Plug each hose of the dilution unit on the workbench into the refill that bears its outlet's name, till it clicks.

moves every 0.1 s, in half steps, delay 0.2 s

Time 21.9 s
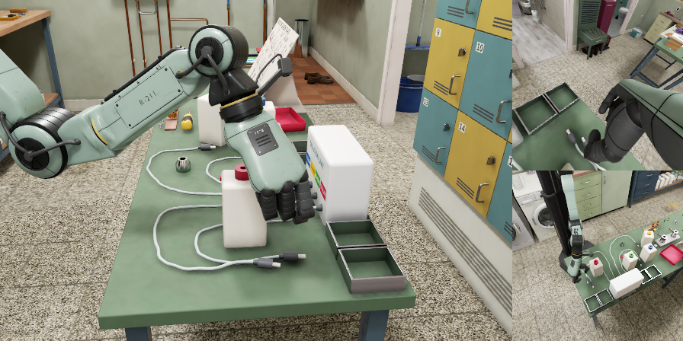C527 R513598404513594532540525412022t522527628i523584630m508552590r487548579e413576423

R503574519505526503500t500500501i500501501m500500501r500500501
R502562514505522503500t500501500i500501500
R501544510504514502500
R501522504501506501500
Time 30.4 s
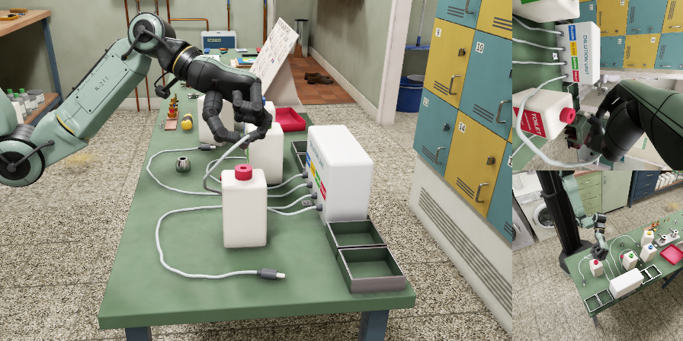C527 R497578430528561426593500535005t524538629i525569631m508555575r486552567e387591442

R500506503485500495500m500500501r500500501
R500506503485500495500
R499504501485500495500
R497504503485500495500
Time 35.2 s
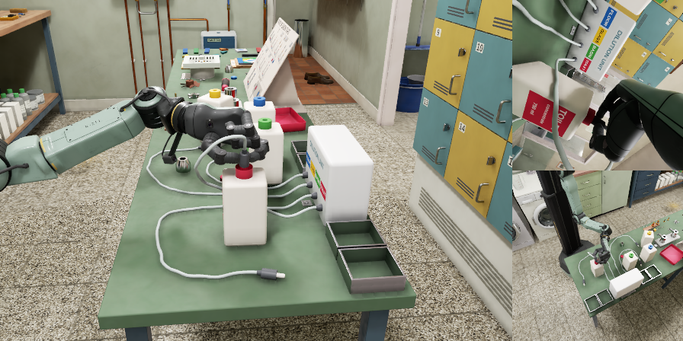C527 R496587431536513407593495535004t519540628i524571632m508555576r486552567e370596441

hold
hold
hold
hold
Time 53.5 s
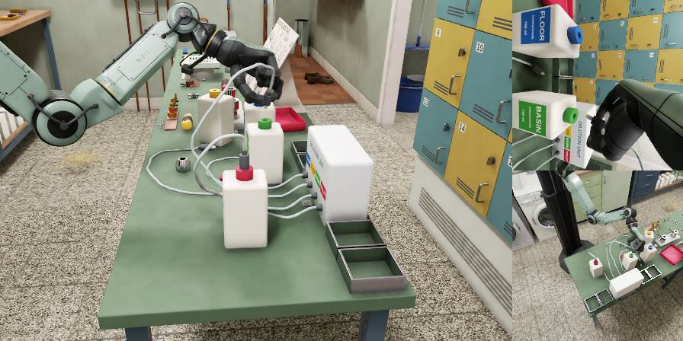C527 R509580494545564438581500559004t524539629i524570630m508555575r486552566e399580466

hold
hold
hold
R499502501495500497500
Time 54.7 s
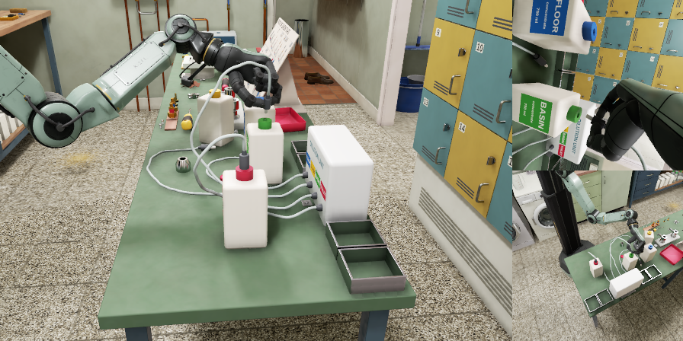C527 R509582494549551429581503558004t524539629i524570630m508555575r486552566e395582467

R499508501486500494500t500508496m500500501r500500501
R500508503489500494500t501510495i502491495
R499508501490500495500t500508496i501492496
hold
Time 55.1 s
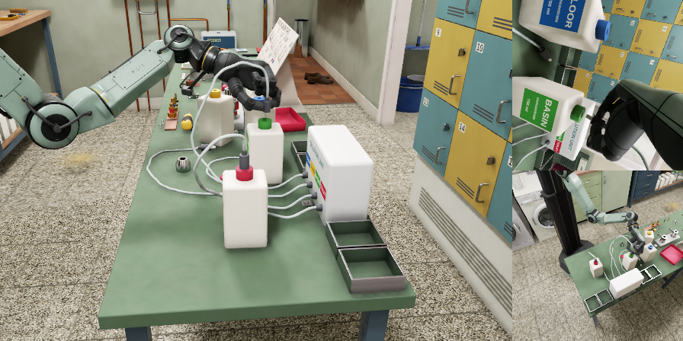C527 R509584494551541425581505558004t524539629i524570630m508555575r486552567e393583467

hold
R500500500
hold
R500500500499500501500
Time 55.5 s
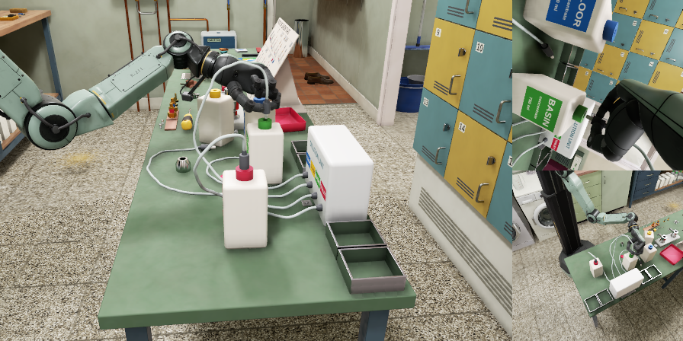C527 R509584494552538423582505558004t523539629i524570630m508555576r486552567e392583467

R500502500496500501500
R501504501496500501500
R501508501497500500500
R500510500
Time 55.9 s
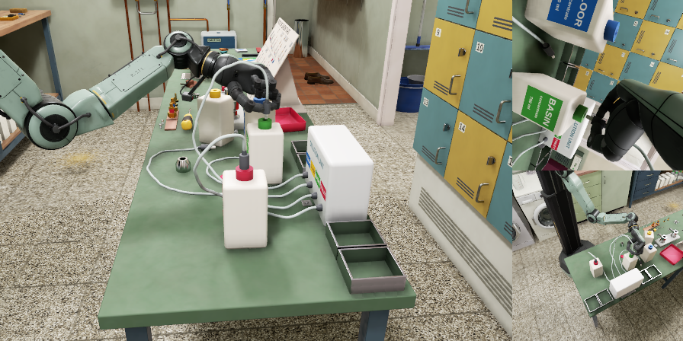C527 R509585494551537423581507558004t523539629i524570630m508555576r486552567e393583468

R499512499
R500514500
R501512499t502510496i502491495
Rt502512495i502489494
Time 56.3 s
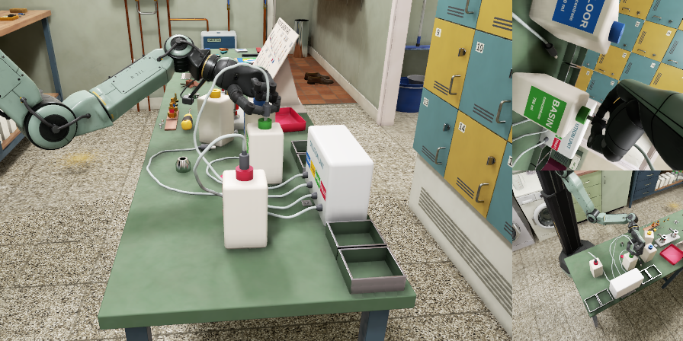C527 R508586494552536422582507557004t523539629i524570630m508555576r486552567e392583467

Rt503514494i503488493
Rt503516493i503486492
Rt503517492i503484491
Rt502517492i502483490
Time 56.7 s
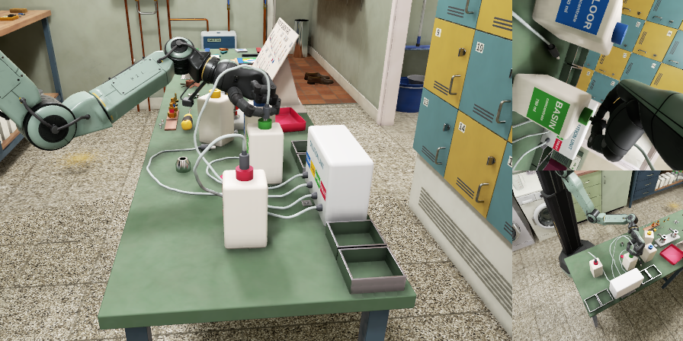C527 R509587494552536422581507558003t523540628i525570630m508555576r486552567e392583467

R500502500502500496500t503517492
R501502499506500492500
R501502499508500491500
R499502499508500488500
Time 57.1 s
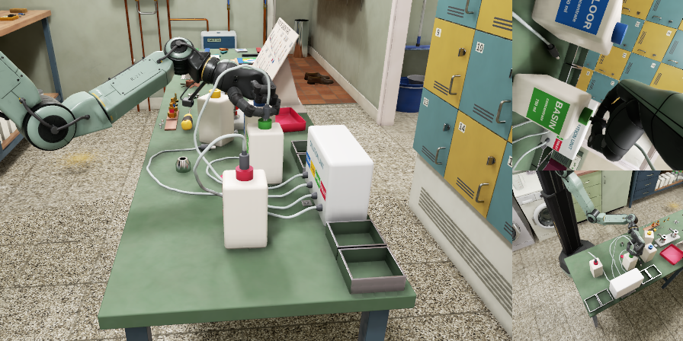C527 R509587494552536423582505558003t523540628i526570630m508555576r486552567e391584466

R500504500506500489500
R503504500505500493500
R503504500503500495500
hold
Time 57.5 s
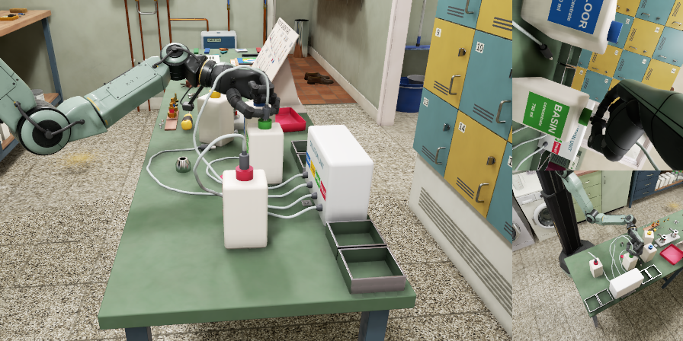C527 R508587494555536425582495557003t522540628i526570631m508555576r486552567e389585465

hold
hold
R503508500501500499500
R503514500502500496500
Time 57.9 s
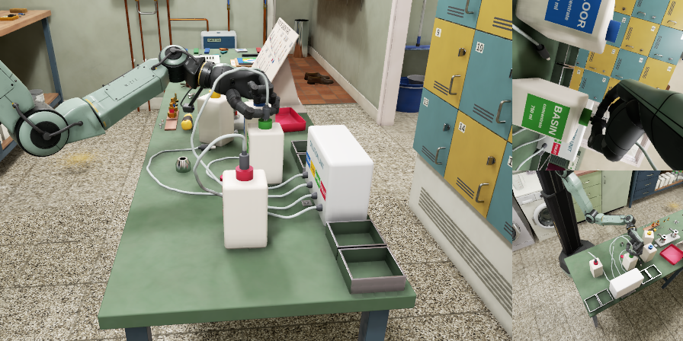C527 R508587494556536425582493557003t522540628i526570631m508555576r486552567e389585465

R501518499503500495500
R501520499503500495500
R503522500503500495500
R504526499504500496500
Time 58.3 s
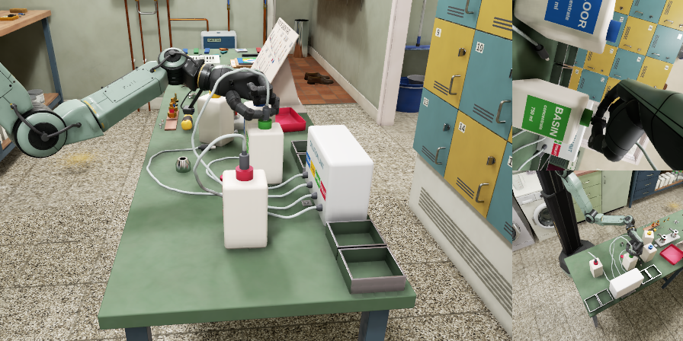C527 R508588494557536426581489557003t521540628i526570631m508555576r486552567e387586463

hold
R506520498500500500500t504517491
R506520498
hold
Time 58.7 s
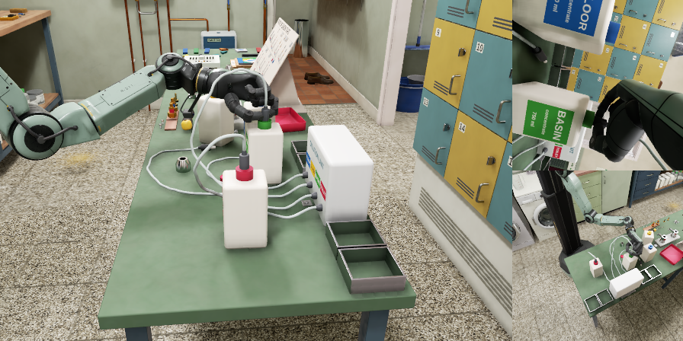C527 R508589494558536427581485557003t520540628i526570631m508555576r486552567e387587463

hold
R506512498496500504500
R506504500495500507500
R506500500495500507500
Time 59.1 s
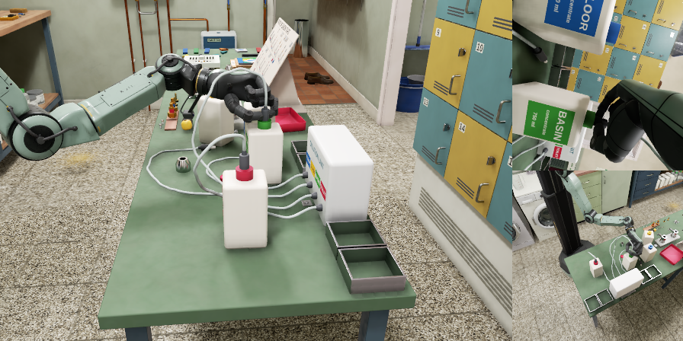C527 R508589494558536427581485557003t519540627i526570630m508555576r486552567e387587463

R504496499494500505500
R501496499
hold
hold
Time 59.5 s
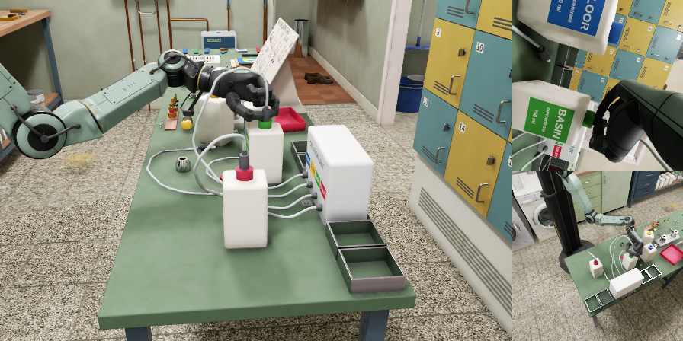C527 R508589494557536426581491558003t520540628i526570630m508555576r486552567e388586464

hold
hold
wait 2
Rt502511496i501490495
R500500500t500502499i500498499
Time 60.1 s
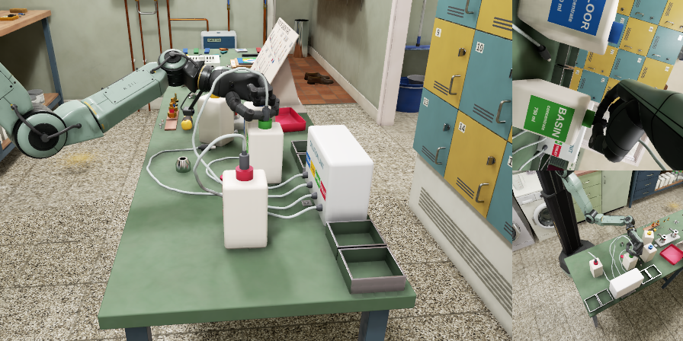C527 R508589494557535426581491558003t521540628i526570631m508555576r486552567e388586464

Rt500499500i500501500
hold
R499500501t500499500i500501500
R497498505
R489488515t500496500i500504500
R482480524503502500500t500492500i498509500m500499505r500498505
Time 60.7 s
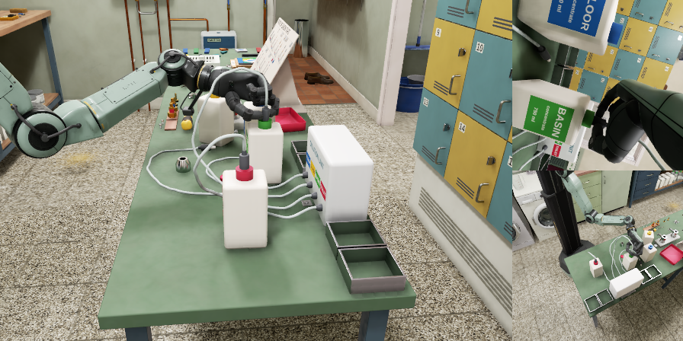C527 R508589495557535426581491558006t521538628i526571631m508555576r486552567e387586464

R474476537507506499500t501489500i498511500m500499507r500499506
R471476542513512497500t501494501i497508500m500500507r500499506
R477484534520518496500t501499501m500500507r500499506
R486494523526520493500m500499506r500498505
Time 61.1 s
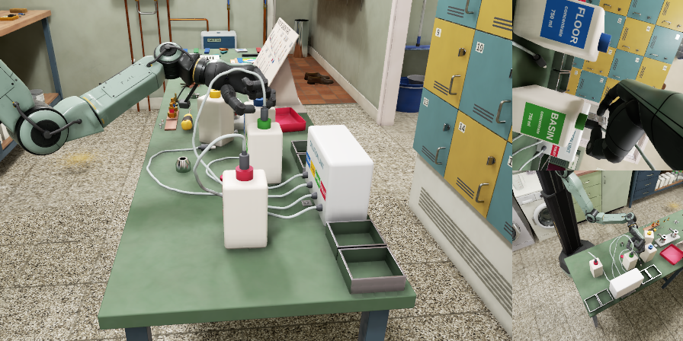C527 R503584501555538426583488555021t521528628i524582631m508553582r486551573e388584469

R492500515529522493500m500499505r500498504
R494502511527522495500
R494502511527522495500
R494504511529522493500r500500501
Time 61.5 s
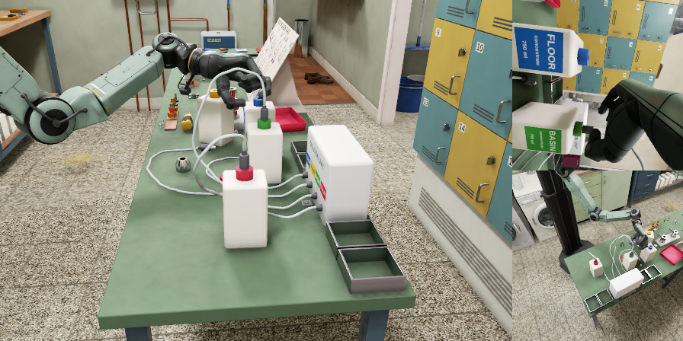C527 R500584506545551426589475537021t522528629i522584631m508553589r487548579e390581475

R494502511527522492500
R494504508526522493500
R494502508527522495500
R494504508529522493500
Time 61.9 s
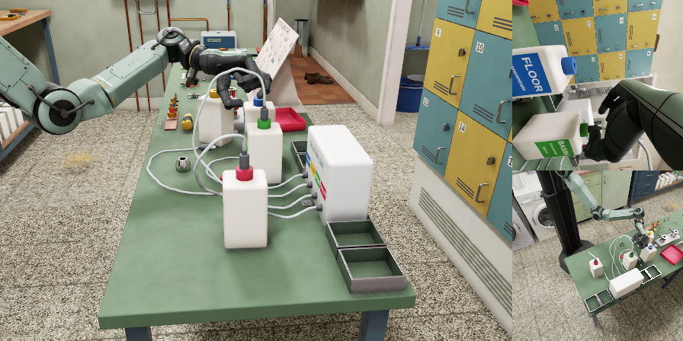C527 R498585509536563432592464515021t522528629i522584631m508553590r487548580e393577479

R494504508529522493500
R492510509527522495500
R492514509529522493500
R492518509529522493500
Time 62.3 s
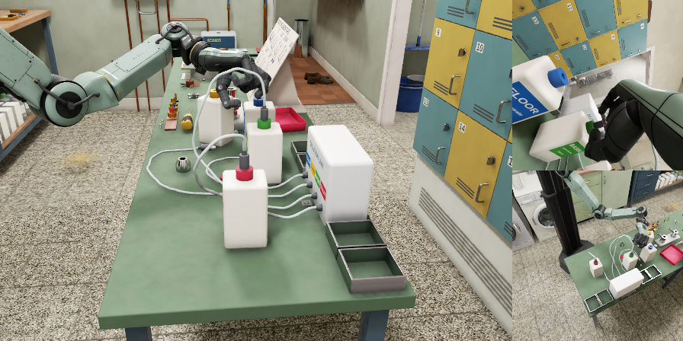C527 R496587511529576442590458491021t522528629i522584631m508553590r487548580e395574482

R491522511526522493500
R488526511526522493500
R488530511529522493500
R489530512529520493500
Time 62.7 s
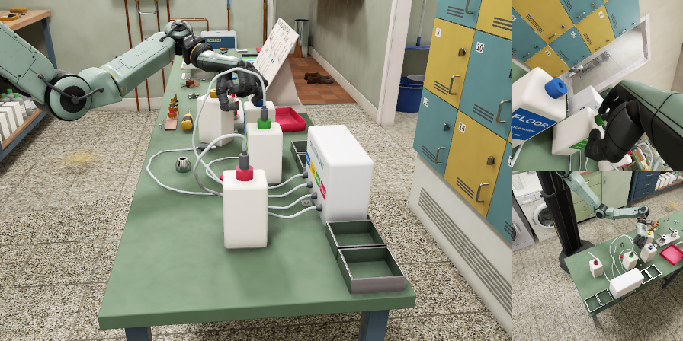C527 R494592514525585454584457467021t522528629i522584631m508553590r487548580e396573484

R488530511527522495500
R488530511527522495500
R488530511529522493500
R488532511529522493500
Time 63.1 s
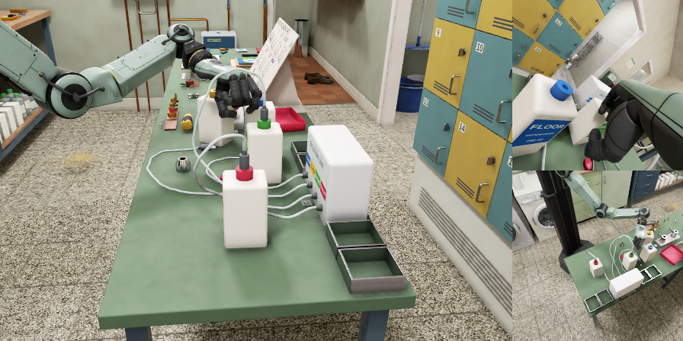C527 R491599517523592470574463444021t522528629i522584631m508553590r487548580e396572484

R487532509527522495500
R487532509527520495500
R490532509526520493500
R490532506526520493500
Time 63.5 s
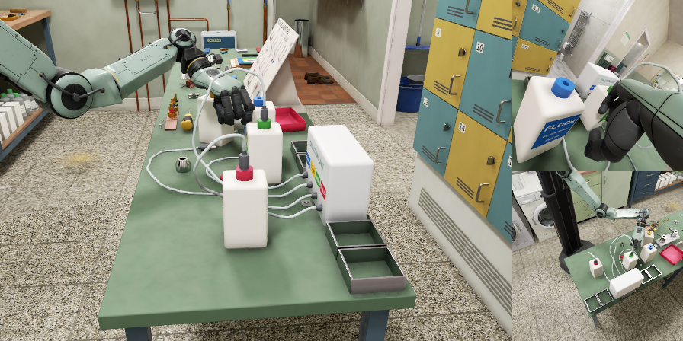C527 R488606520525596486561474425021t522528629i522584631m508553590r487548580e396573484

R491534505526520496500
R493534504524518497500
R493534504523518496500
R493532501522516494500
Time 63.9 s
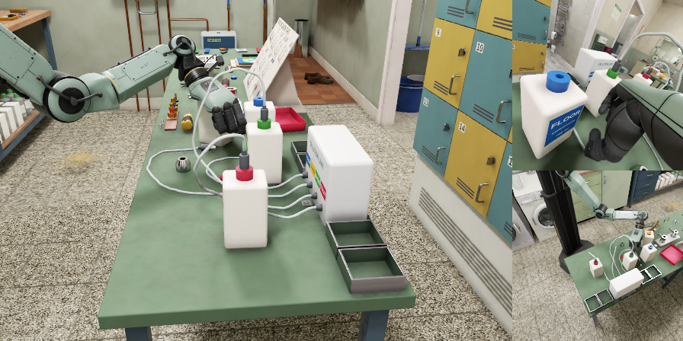C527 R487614522529596501547487413021t522528629i522584631m508553590r487548580e395574482

R494526500519514497500
R497518500513510499500
R499510501507504499500
hold
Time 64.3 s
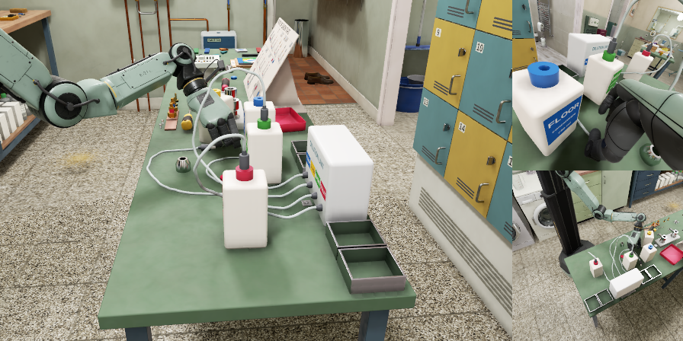C527 R485620523533594512537500407021t522528629i522584631m508553590r487548580e394576480

hold
hold
R508514503t500504500i500496500
R515530505t501505500i501495500
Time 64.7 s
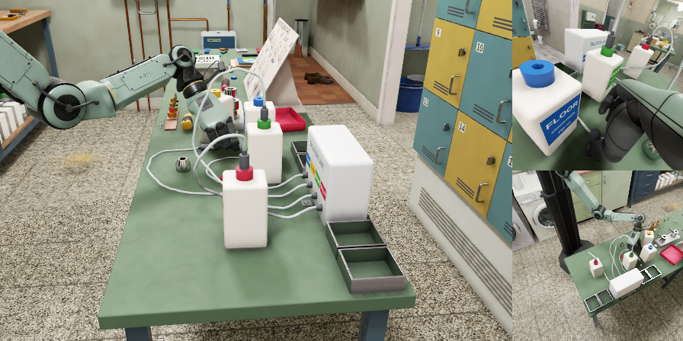C527 R485621523533593514536501407021t522528629i522584631m508553590r487548580e394577480

R517536507i501495500
R515536508t500503500i501495500
R511530506i501495500
R505524503t499502500i500495500
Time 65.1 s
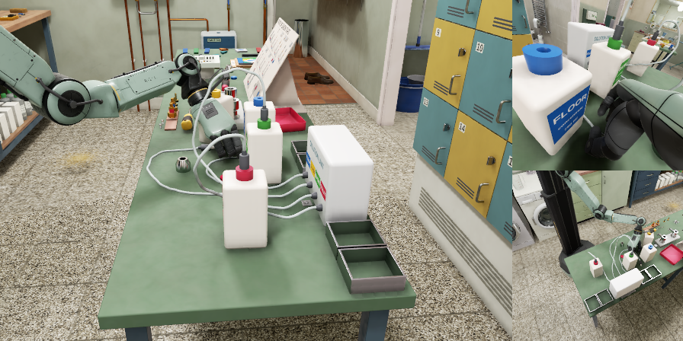C527 R489628525533593514536501407012t523534629i524578631m508553590r487548580e396574482

R504514502t500503500i500495500
Rt500503500i500495500
Rt500503500i501495500
Rt500503500i501495500
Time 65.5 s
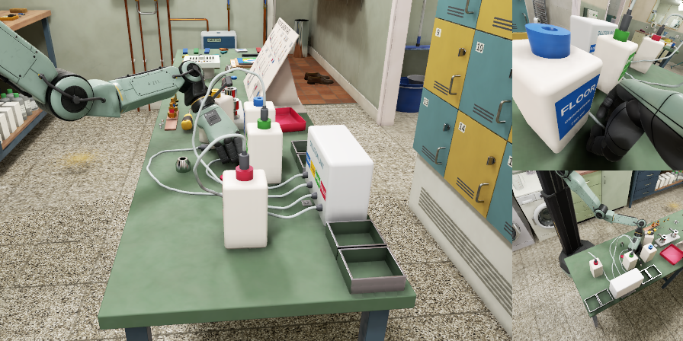C527 R490631526533593514536501407006t522537629i524571631m508553590r487548580e397573482

Rt500503500i501495500
Rt500503500i501495500
Rt499504500i500495499
Rt499504500i500495499
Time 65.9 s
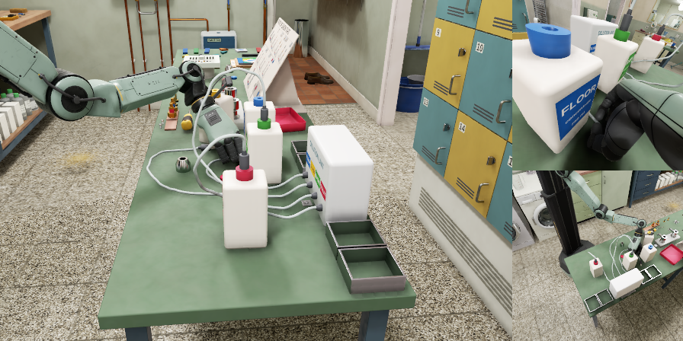C527 R490632526533593514536501407000t523541628i525565631m508553590r487548580e397573482

Rt500504500
Rt500504501i501496499
R499504499t500505500
Rt500501500i500498499
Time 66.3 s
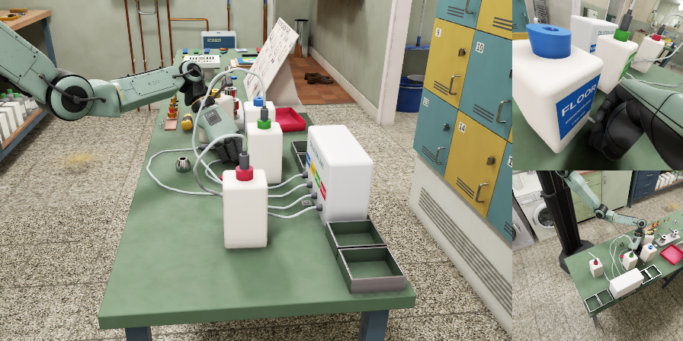C527 R490631526533593514536501407000t522543629i525562631m508553590r487548580e397573482

R496506496t501504498i501495497m500500498r500501498
R489506491499496501500t501507497i501493495m500499496r500500496
R481504485499492501500t501508497i502492495
R476504482500490500500m500500496r500500496
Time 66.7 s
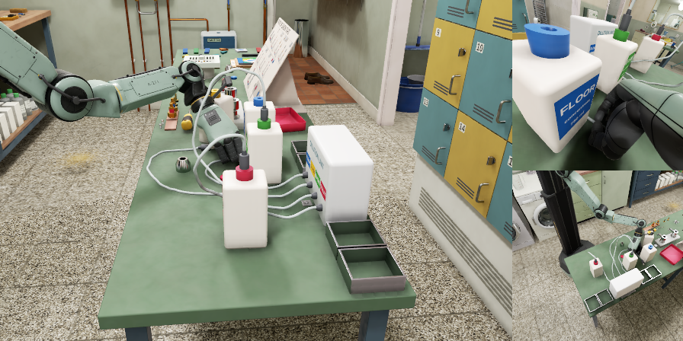C527 R489631525533593514537501407000t522544629i525562631m508552587r486549578e396574481

R474504483500490500500m500500496r500500497
R475504484500490500500m500500496r500500497
R481504488500492500500m500500496r500501497
Rt500508496m500500496r500501497
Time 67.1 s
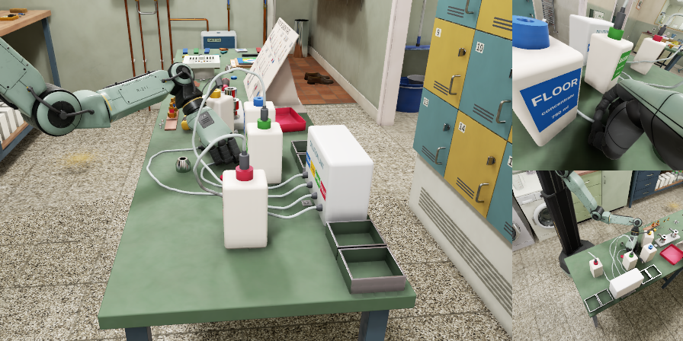C527 R484631522532593517544501410000t523544629i527562631m508552582r487548573e390581475

Rm500500496r500501497
R499504499m500501497r500501497
hold
R493504495499498501500m500502498r500501498
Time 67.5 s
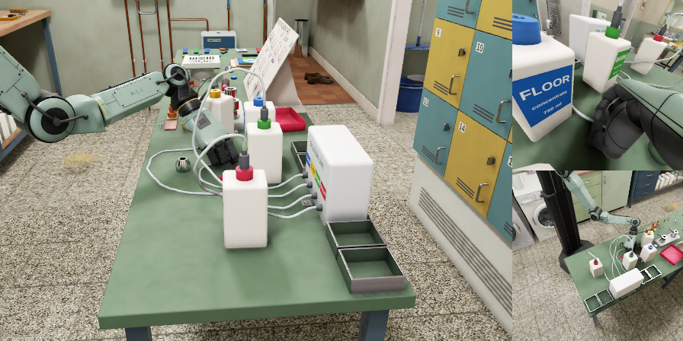C527 R483631521532593518545502411000t524544629i527562631m508552577r486550569e389582474

R484504488499492501500m500501499r500502499
R473504481500488500500
R466504477499488499500
R465504475499486499500
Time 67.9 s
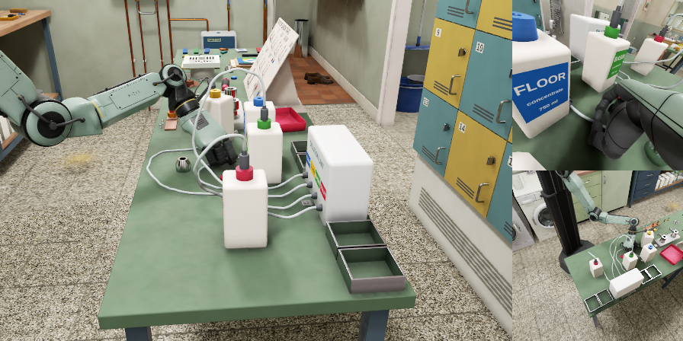C527 R480631519531593519549501413000t524544629i527562631m508554576r486552567e385585470

R466504477500486500500
R467504475500488500500
R470504478499488501500
R476504482499490501500
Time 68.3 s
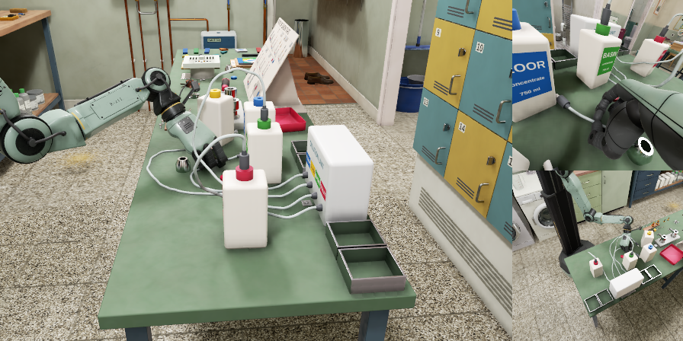C527 R473631514529593522558501418000t524544629i527562631m508554576r486552568e377590461

R486504491
hold
R499504499
hold
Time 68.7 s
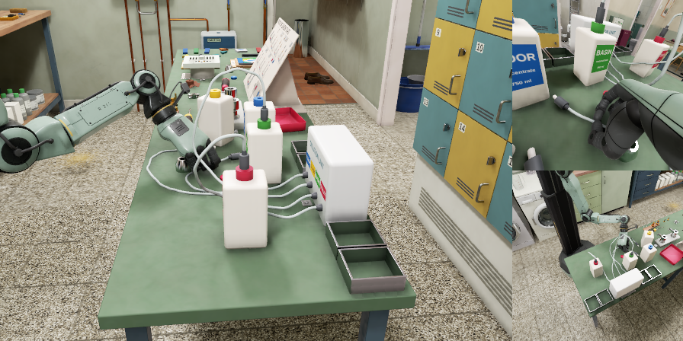C527 R469632512528593523561501421000t524544629i527562631m508554576r486552568e374592458

R499500499t499507497
R501486501500500500500t499499499i498501498m500499504r500498503
R507474507501504499500t499487500i497517499m500499507r500496508
R515472514503510495500t499481501i496523499m500498510r500500508
R517476517503516492500i496522500m500499509r500498508
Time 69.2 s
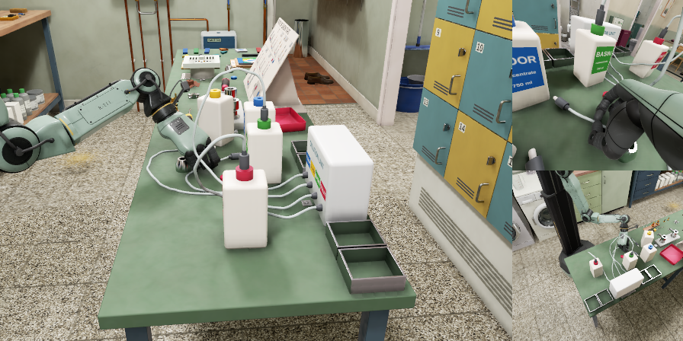C527 R470629513529593523560501420000t523541628i526567630m508553580r487549571e375592459

R517478519505520490500t500491501m500500506r500499505
R520480522505520490500t500496499m500501503
R521482521505520490500
R519484518506520492500
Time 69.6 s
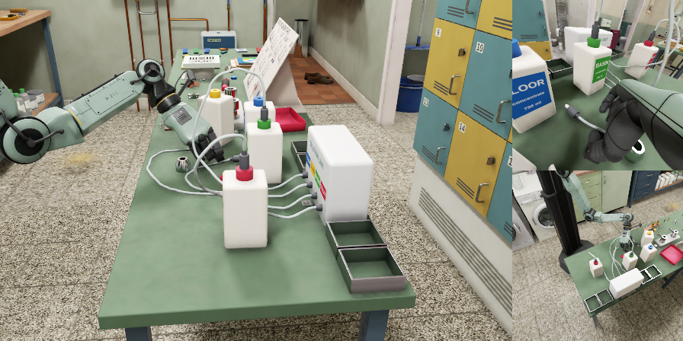C527 R475624517538590521548500413027t522524629i522589630m508552589r487548579e379588466

R515486516506518492500
R511490512503512495500
R504496504500506497500
hold
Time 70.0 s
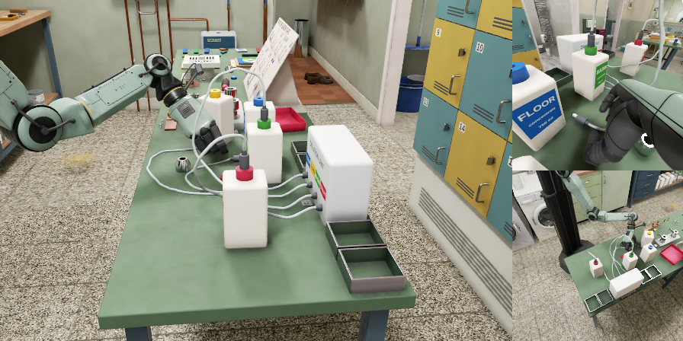C527 R478621520546587519537501407028t522523628i522589630m508553589r487548579e383585471

R500500500
hold
R504502499t500502500i500498500
R516512500500504500500t500505500i501495500
R526520499500508500500
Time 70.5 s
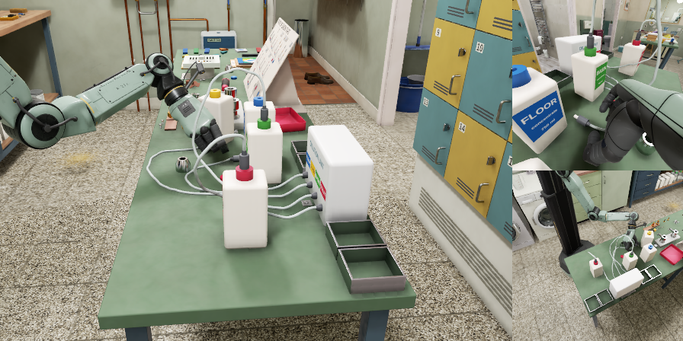C527 R479620521546587518536501407028t522523628i522589630m508553589r487548579e383585472

R531526499500510500500t500504500i500495500
R533528501500510500500t500503500i500495500
R525528502i500495500
R517526501500502500500t500502500i500495500
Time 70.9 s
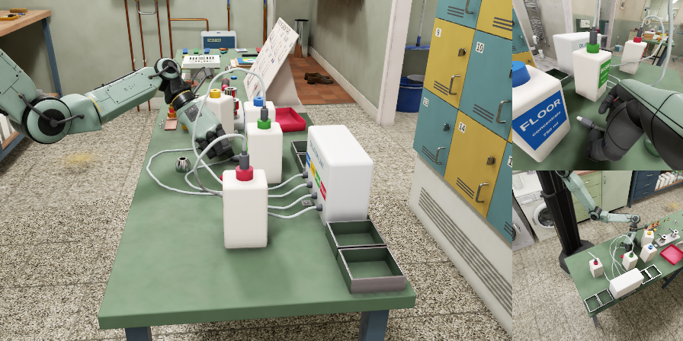C527 R485625520547587515530500405020t522529628i523583630m508553589r487548579e389581476

R511524501t500503500i500495500
R507520502t500503500i501495500
Rt500504500i501495500
R500504500t500503501i501495501
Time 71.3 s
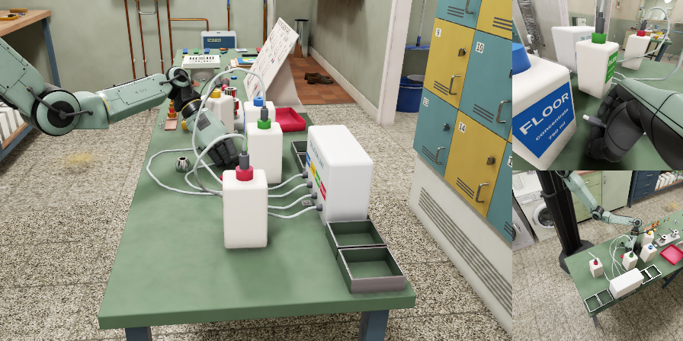C527 R488631521548587514528500404013t522532628i523576630m508553589r487548579e391579477

R501504499t499503500i500495500
Rt499504500i500495500
Rt499500500i500499499
Rt500507497i501493496m500500498r500500498
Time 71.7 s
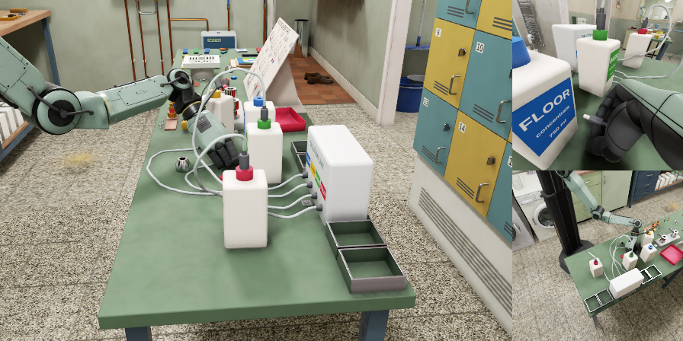C527 R489631521548587515528501404007t523536628i524571631m508553589r487548579e391579477

Rt501514494i502487492m500500496r500500496
Rt501517493i503484491
Rm500500496r500500496
Rt502517493i502484491m500500496r500500497
